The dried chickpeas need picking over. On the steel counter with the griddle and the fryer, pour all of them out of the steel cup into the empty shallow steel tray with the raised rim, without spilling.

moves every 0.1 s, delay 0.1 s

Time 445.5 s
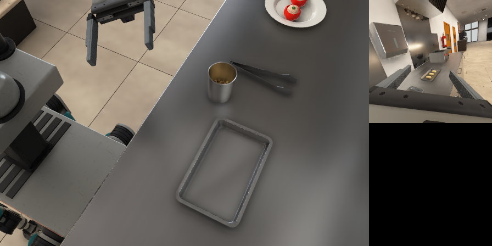C559 R468638376506507400406533496128e408569422

hold
R505503504502496503500
R512507510505490507500
R519512516507485510500
R523515521509481512500
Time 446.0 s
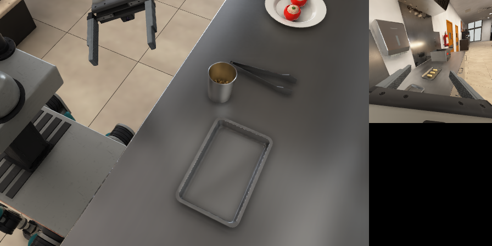C559 R470639377511510401405530492128e408569422

R526517524510480513500
R527518525510479514500
R528519526510480514500
R529520526510479514500
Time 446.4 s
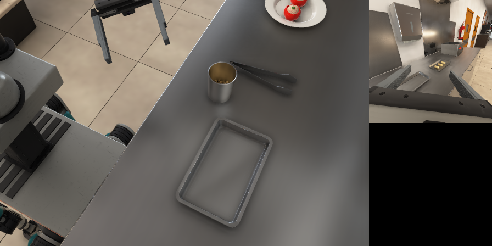C559 R478645385529523407405518475128e405566418

R529521527510480514500
R529522527510479514500
R528523527510479514500
R529523527510479514500
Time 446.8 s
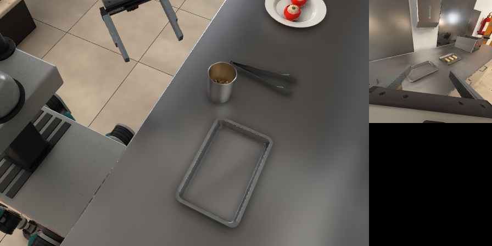C559 R487651393543537418410508456128e405564414

R528524526510479514500
R528524526510479514500
R527525525511479514500
R526525523511479514500
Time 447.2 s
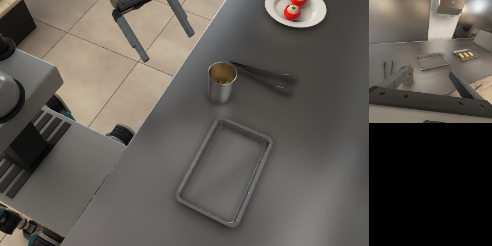C559 R495659401553552433422501438128e405562410

R525526521511479514500
R524526519510479514500
R523527516510479514500
R522527514510479514500
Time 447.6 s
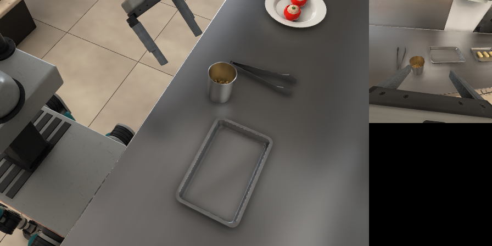C559 R503667407556567452437497422128e407561406

R521528511511480513500
R520530508511480513500
R517525505509484511500
R511516503506489507500
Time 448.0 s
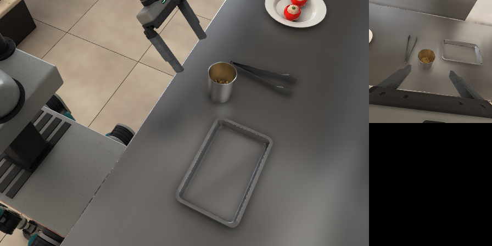C559 R510676410554579472455498410128e411561401

hold
R502502501
hold
hold
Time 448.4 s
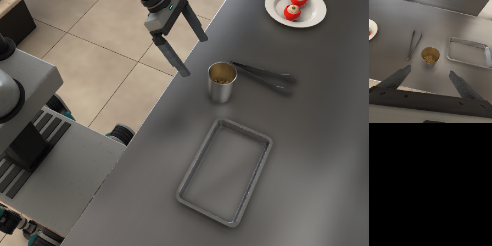C559 R512679411552583479462500408128e415561399

R502503499
R514518498
R527536495
R536551491
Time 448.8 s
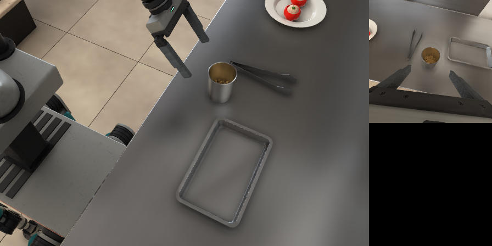C559 R514681410552583479462500408128e416562399

R539557488
R535555487
R532550487
R526542490
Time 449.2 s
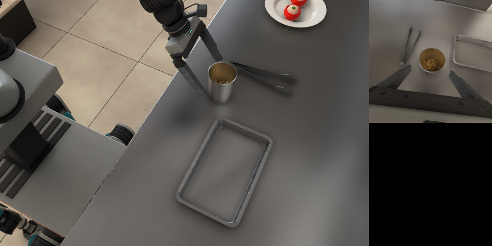C559 R526700406552583478462500408128e432575407

R521533492
R514522494
hold
hold
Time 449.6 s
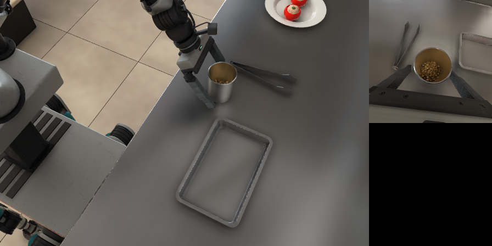C559 R531708404552583479462500408128e439582410

R501501500500500500460
R500500500500500500460
R500500500500500500460
R500500500500500500460
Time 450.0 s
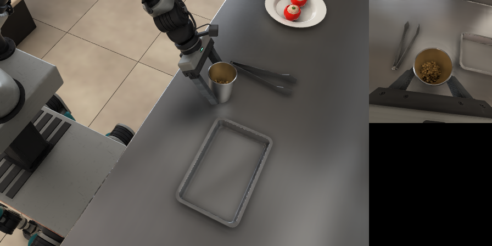C559 R532708404552583479462500408083e439582410

R500500500500500500460
R500500500500500500490
R500500500500500500490
R500500500500500500490
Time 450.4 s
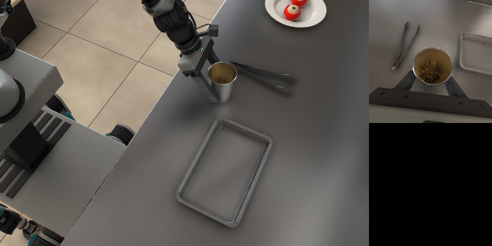C559 R532708404552583479462500408076e439582410

hold
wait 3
R500482498500504500500
R501464494499508499500
R502449486499515499500
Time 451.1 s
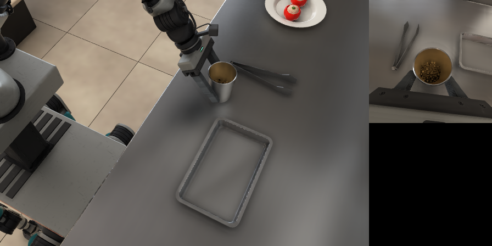C559 R532707404552583478460500408076e439582410

R501447478500521500500
R502453470501525501500
R502461464504526502500
R502471464508524503500
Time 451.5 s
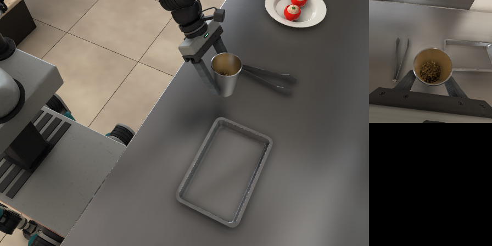C559 R532691397546583467442500419076e436575403

R502480464512522503500
R503488466516520503500
R503493466518520503500
R504497466519519503500
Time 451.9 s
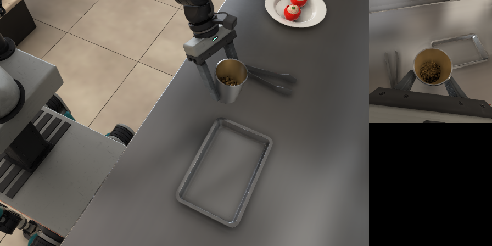C559 R533685385534589469422508438076e437573391

R505499466519519502500
R505501465519519500500e506501465
R506503466518518499500e505502467
R504503475514513499500e504502476
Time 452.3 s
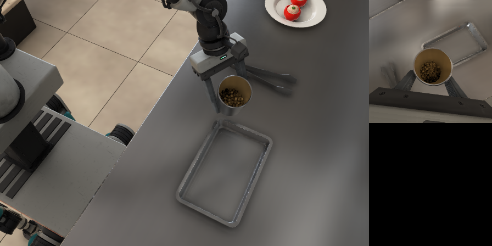C559 R534685375528594480412517455076e439573382

R503501485
hold
hold
hold
